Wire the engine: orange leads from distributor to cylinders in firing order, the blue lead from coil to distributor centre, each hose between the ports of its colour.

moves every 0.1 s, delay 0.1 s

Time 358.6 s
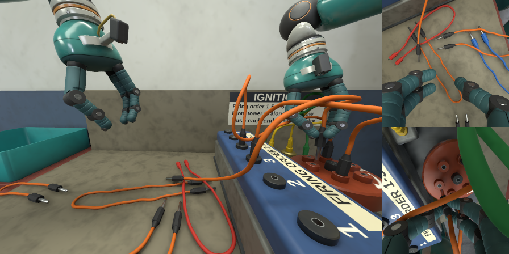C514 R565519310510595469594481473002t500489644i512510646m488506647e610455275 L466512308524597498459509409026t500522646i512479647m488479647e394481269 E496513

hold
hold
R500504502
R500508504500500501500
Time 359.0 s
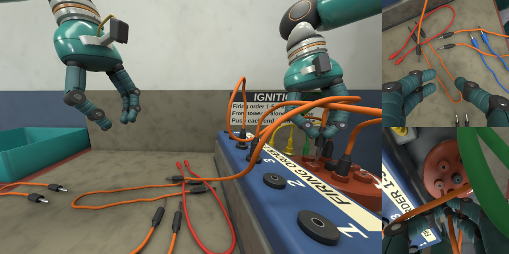C514 R565519310510595469594481473002t500489644i512510646m488506647e610455275 L466512308524597498459509409026t500522646i512479647m488479647e394481269 E496513

R500510503
R500508501
R500505500
hold
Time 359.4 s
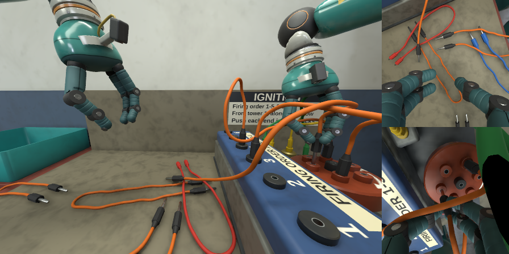C514 R565523311509595469595482473002t500489644i512510646m488506647e610457275 L466512308524597498459509409026t500522646i512479647m488479647e394481269 E496513

hold
hold
R500504499
R500508499
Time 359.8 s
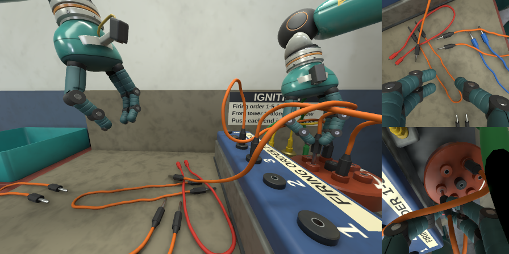C514 R565523311509595469595482473002t500489644i512510646m488506647e610457276 L466512308524597499459509409026t500522646i512479647m488479647e394481269 E496513

R500510499
R500510500
R501512499t500517491i500485493m500482491
R501513499t500520490i500483492m500481490
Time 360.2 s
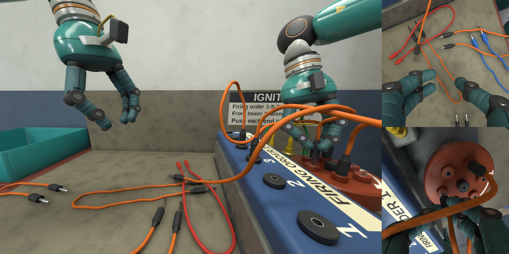C514 R565527311509595469595482473002t500489644i512510646m488506647e610458276 L466512308524597499459509409026t500522646i512479647m488479647e394481269 E496513

R500513499t500522488i500481491m500479488
R500515499t500521489m500479489e498502502
R500513498e499502501
R500511498
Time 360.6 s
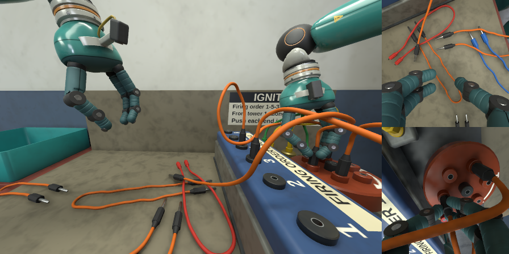C514 R565530311510595469595482473001t500490644i512510646m488506647e610459276 L466512308524597498459509409026t500522646i512479647m488479647e394481269 E496513

R500511498
hold
hold
hold
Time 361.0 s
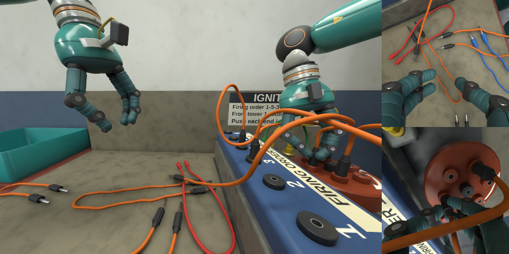C514 R565531311510595470595482473001t500490643i512511646m488506647e610460277 L466513308524597498459509409026t500522646i512479647m488479647e394481269 E496513

hold
hold
L500498502
L501498502
hold
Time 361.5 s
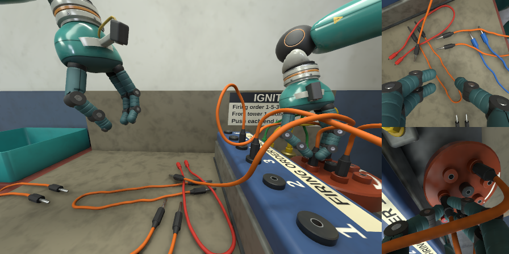C514 R565531311510595470595482473001t500491643i512511646m488506647e610460277 L465512308524597498459509409026t500522646i512479647m488479647e394481269 E496513

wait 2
R501507498
R501504498
R501501499
R501499499
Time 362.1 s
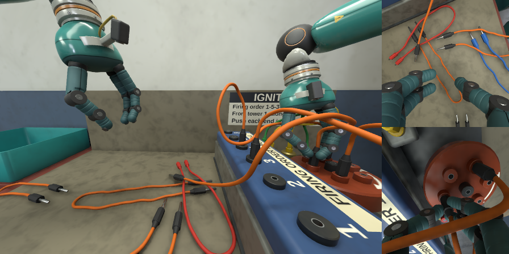C514 R565530311510595470595482473001t500490643i512510646m488506647e610459276 L466512308524597498459509409026t500522646i512479647m488479647e394481269 E496513

R501499499
hold
hold
hold
hold
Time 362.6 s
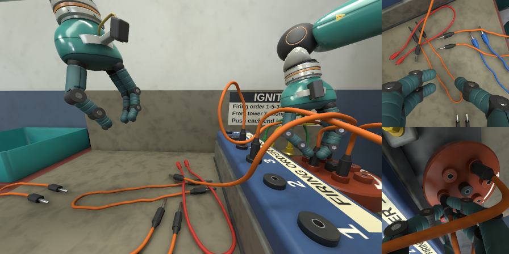C514 R565530310509595470595482473001t500490644i512510646m488505647e610459276 L466512308524597499459509409026t500522646i512479647m488479647e394480269 E496513

hold
L500502499
L500503499
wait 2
L505504506500502501500t500501500i500499500m500499500
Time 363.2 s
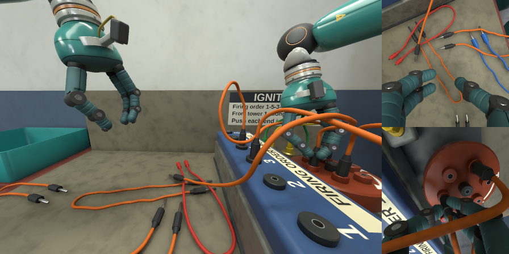C514 R565530311509595470595482473001t500490644i512510646m488505647e610459276 L466512308524597499459509409026t500522646i512479647m488479647e394481268 E496513

Rt500516491i500485493m500485491 L511509514499505501500t500505500i500495500m500495500
Rt500504498i500497498m500499497 L520515525497509502500
R500498499t500491501i500509500m500513499 L527520534496512503500
R500493500t500488502i500512501m500516500 L531526539495514502500
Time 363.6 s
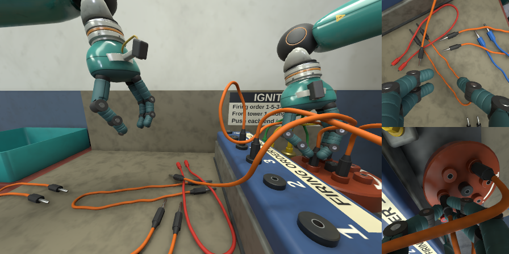C514 R565530311509595470595482473003t500489644i512511646m488506647e610459276 L472517316522597493450505414034t500526646i512475647m488475647e401482273 E496513

R501485501t500487502i500513501m500517500 L532532540495514502500
R502476505t500489502i500508501 L526538532497510501500
R502469508t500493501i500503500m500504500 L519541523499505500500
R500459510501500501500i500499500m500500501 L510535514500502500500
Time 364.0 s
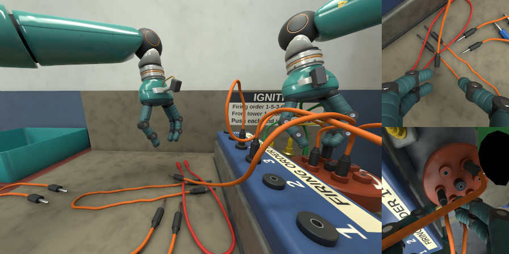C514 R566523312509595469595482473030t500475646i512523647m488523646e610457275 L483531331518597484436499423036t500527646i512474647m488474647e424484283 E496513

R497450510503498502500m500498500 L505525508
R487448509511492508500t500499500e502478490 L502513504
R474451507520485516500t500501500e511479482 L501505501501500500500
R466456505525482519500
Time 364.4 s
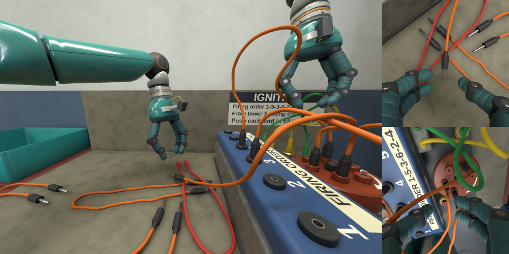C514 R562502316503598481598493479031t500473646i512522647m488522647e610450273 L485541334517597484435499424036t500527646i512474647m488474647e431489283 E496513

R464463504527481518500t500502500
R467469504526482515500t500501500
R472473504523485512500t500499500
R479481503517490508500
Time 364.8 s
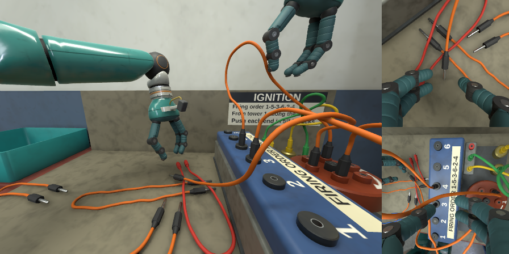C514 R547486319479596517598520509027t500477645i512521647m488522646e616445265 L485540334517597484435499424036t500527646i512474647m488474647e431489283 E496513

R487489502511494505500
R493495501506497503500t500501500
hold
R500500501
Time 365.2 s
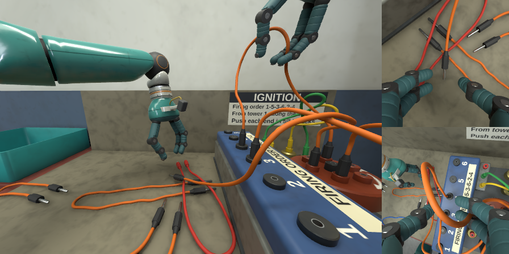C514 R541481320471591529595524521028t500477645i512522647m488522646e618445262 L485540334517597484435499424036t500527646i512474647m488474647e431489283 E496513

R501500501500500500500
hold
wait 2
L500499500
hold
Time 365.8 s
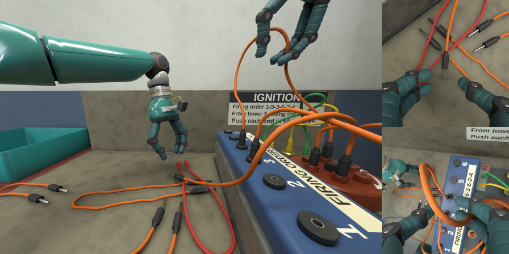C514 R542481320471591529595524521027t500477645i512522647m488522646e619445262 L485540334517597484435499424036t500527646i512474647m488474647e431489283 E496513

hold
hold
R505498499t500493500i500507500m500507501 L502506497t500498500i500502500m500502500
R510495498t500491500i500509500m500511501 L505512494t500495499i500504499m500504499
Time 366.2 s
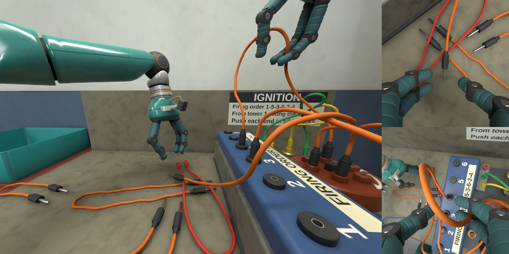C514 R542481320471591529595524521027t500477645i512522647m488522646e619445262 L485540334517597484435499424036t500527646i512474647m488474647e431489283 E496513

R514493498m500509500 L507519491t500496500i500504500
R514491498 L509523491501500501500t500496499i500503499m500504499
R511486497 L507524492t500491497i500506498m500507498
R507479497m500500499 L504521496t500498499i500501500m500501500
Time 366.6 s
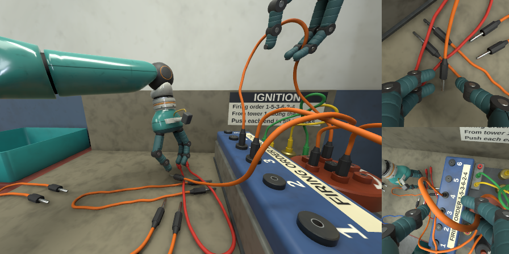C514 R548478319471591529595524521045t500469646i512530647m488531647e621445259 L488549330516598485435499424027t500523645i512478646m488478646e431493282 E496513

R503475497m500499500 L502517498t500494498i500504499m500504499
R500472497m500499500e496488499 L502514499t500504501i500499501m500498501
R497469497 L501508499t500503502
R494468497 L499502499t500504502
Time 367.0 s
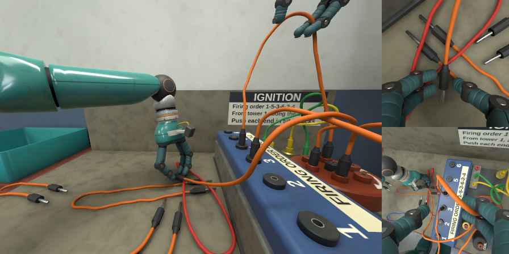C514 R549467318470591529595524521046t500469646i512531647m488532647e620441257 L489556329516598485435499424021t500519644i512480646m488481646e432497281 E496513

R493473497 L497500497
R495481498i500498499 L495500494
R497491499m500498500 L494500493
Rm500499500 L494500494
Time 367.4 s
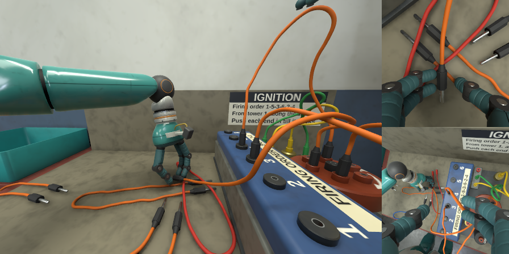C514 R546457317471591529595524521045t500469646i512531647m488531647e617437259 L488556328516598485435499424025t500522646i512479646m488479646e430498281 E496513

R500500501 L496504496e492500498
Ri500501500m500501500 L498506498
L499505499
hold
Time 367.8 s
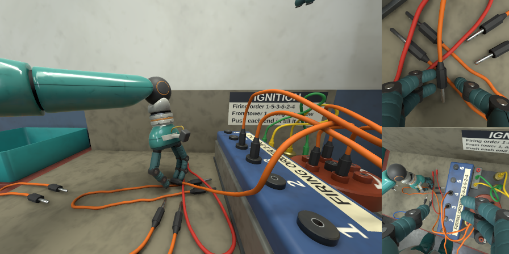C514 R546456317471591529595524521044t500469646i512530646m488530647e616437260 L486557326516598485435499424025t500522646i512479646m488479646e427499280 E496513

Li500500501
hold
L500501500500499500500
hold
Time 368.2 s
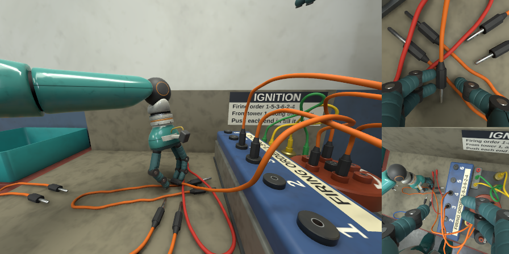C514 R546456317471591529595524521045t500469646i512531646m488531647e616437260 L486557326516598485435499424026t500522646i512479647m488479646e427499280 E496513

L500501500500500500500
hold
hold
hold
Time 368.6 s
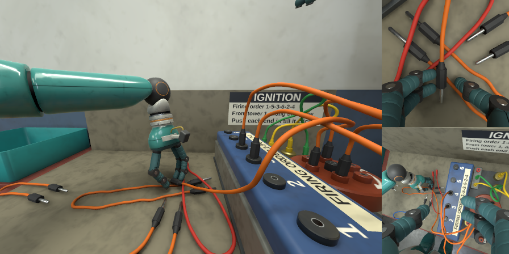C514 R546456317471591529595524521045t500469646i512531646m488531647e616437260 L486557326517597485435500424025t500522646i512479647m488479646e426499280 E496513

hold
hold
hold
Li500499500
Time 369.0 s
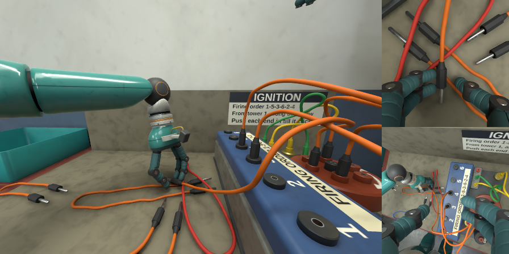C514 R546456317471591529595524521045t500469646i512531646m488531647e616437260 L486557326517597485435500424025t500522646i512479647m488479646e426499280 E496513

hold
hold
hold
hold
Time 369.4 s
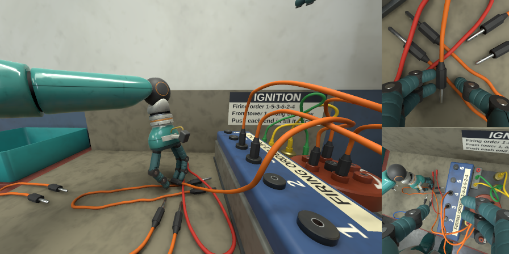C514 R546456317471591529595524521045t500469646i512531646m488531647e616437260 L486557326517597485435500424026t500522646i512479646m488479646e426499280 E496513

hold
hold
L500502500t500495500m500504500
hold
L500502500t500495500m500504500
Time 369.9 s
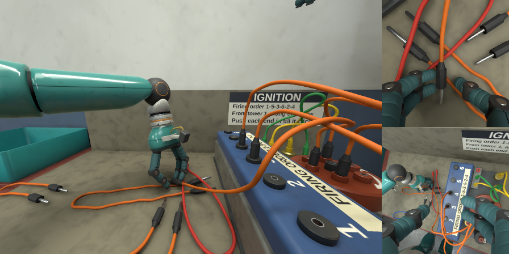C514 R546456317471591529595524521045t500469646i512531646m488531647e616437260 L486558326517597485435500424023t500520646i512479646m488480646e426499280 E496513

Lt500495500m500499500
Lt500495500
Lt500495500
Lt500495500
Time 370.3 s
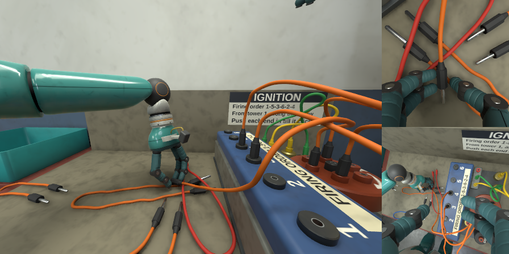C514 R546456317471591529595524521045t500469646i512531646m488531647e616437260 L486558326517597485435500424017t500514646i512479646m488481646e426499280 E496513

Lt500495500
Lt500495500
Lt500497500
Lt500495497i500504499m500504499
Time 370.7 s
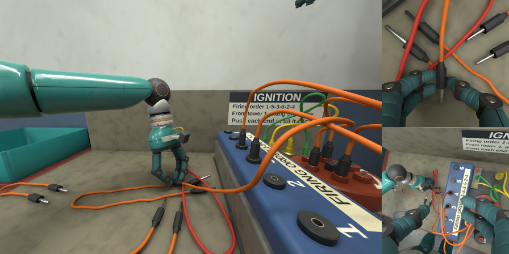C514 R546456317471591529595524521045t500469646i512531646m488531647e616437260 L486558326517597485435500424013t500510646i512479646m488480646e426499280 E496513

Lt500490495i500508498m500509498
Lt500486493i500512497m500512497
Li500511497
Lm500511496
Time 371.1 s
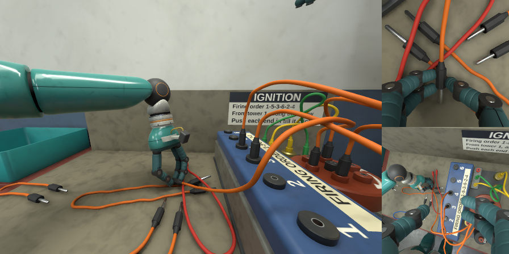C514 R546456317471591529595524521045t500469646i512531646m488531647e616437260 L486558326517597485435500424010t500507645i512480646m488481647e426499280 E496513

Rt500503500i500498500m500497500
R495503502t500505500i500496500m500495500 L500498500
R489508505t500505500 L500494500
R479516511t500505500i500496500m500495500 L500485500t500491496i500508498m500508498
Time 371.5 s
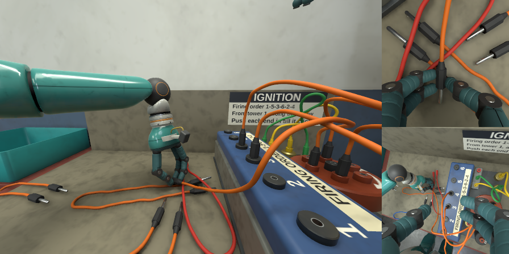C514 R544458318471591529595524521038t500472645i512528646m488527647e615437261 L486557326516597485435499424009t500507645i512480646m488481646e426499280 E496513

R470522515t500505500i500496500m500495500 L500475500t500492496i500507498
R461529519i500496500 L500462501
R455533521i500496500m500497500e472504527 L501452501
R452534523t500504499i500498500m500497499 L502444501501499498500
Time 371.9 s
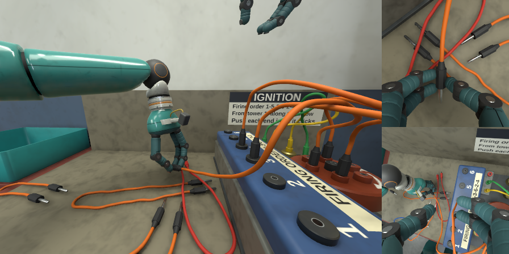C514 R531468324471591529595524521029t500477645i512524646m488523647e609439268 L487544326517597485435500424010t500508645i512480646m488481647e425494281 E496513

R452533523t500501500m500499500 L503441501504497495500
R457531520i500499500 L505448502509492486500e474485495
R464526517t500499500 L507460502515487476500t500491496i500508498
R473519513t500499500 L507473502517484470500t500490495i500509497m500510497
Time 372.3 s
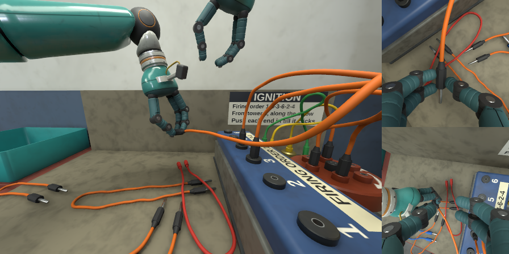C514 R512481333471591528595524521026t500478645i512522646m488521646e594442280 L489521327532595497443517419010t500508645i512480646m488481647e420485281 E496513

R482512508 L508482502516484467500t500488494i500510497m500511496
R492507504 L509488502514485465500
L509491502513486464500
R500500500 L509493502513488463500i500510497
